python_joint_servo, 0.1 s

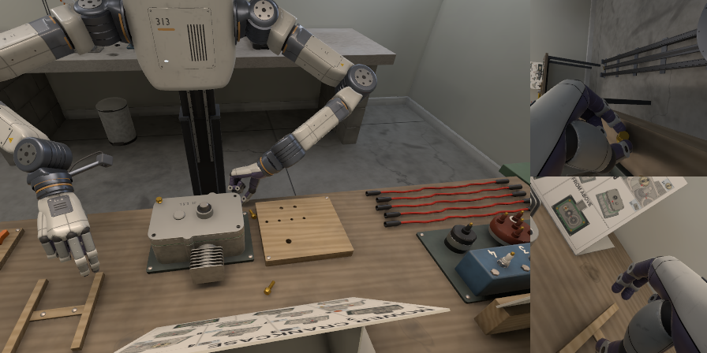R joints 69 57 -92 105 29 -34 48, 606 -210 105, 29 0 -96, 84 48 26, 57, tips 15 10 124, 24 83 125, 7 83 126, -10 40 66, -22 39 60. L joints 42 56 -76 111 99 -47 -110, 387 116 15, 37 -35 -86, 69 73 0, 0, tips 15 -37 124, 15 -61 126, 7 -44 70, -10 -40 61, -21 -40 56. Torso joints 784. Base. Camera 991 80 604, -76 14 -63, 16 99 3
right.servo_j([1.200, 0.989, -1.606, 1.829, 0.500, -0.587, 0.839])
right.gripper.move(0.057)
right.move_thumb(0.015, 0.010, 0.124)
right.move_index(0.024, 0.083, 0.125)
right.move_middle(0.007, 0.083, 0.126)
right.move_ring(-0.010, 0.040, 0.066)
right.move_little(-0.022, 0.039, 0.060)
left.servo_j([0.740, 0.975, -1.330, 1.930, 1.734, -0.814, -1.925])
left.gripper.move(0.000)
left.move_thumb(0.015, -0.037, 0.124)
left.move_index(0.015, -0.061, 0.126)
left.move_middle(0.007, -0.044, 0.070)
left.move_ring(-0.010, -0.040, 0.061)
left.move_little(-0.021, -0.040, 0.056)
torso.move(0.784)
base.move(0.000, 0.000, 0.000)

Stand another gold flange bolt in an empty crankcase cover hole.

right.servo_j([1.200, 0.988, -1.606, 1.828, 0.501, -0.587, 0.839])
right.move_middle(0.007, 0.083, 0.125)
right.move_ring(-0.010, 0.041, 0.065)
right.move_little(-0.022, 0.039, 0.059)
left.servo_j([0.744, 0.978, -1.329, 1.935, 1.731, -0.819, -1.917])
left.move_thumb(0.016, -0.045, 0.122)
left.move_index(0.017, -0.052, 0.123)
left.move_middle(0.007, -0.044, 0.067)
left.move_ring(-0.010, -0.040, 0.060)
left.move_little(-0.020, -0.041, 0.055)
